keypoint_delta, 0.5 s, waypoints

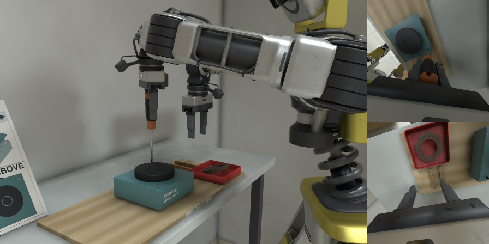R 46 235 1019, 0 100 1, -56 0 -83, 60. L -88 155 892, 0 100 0, -33 0 94, 33. Base. Camera 368, 0 19 98, 100 0 0

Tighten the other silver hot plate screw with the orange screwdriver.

R500500500 L500497499538499488462499513
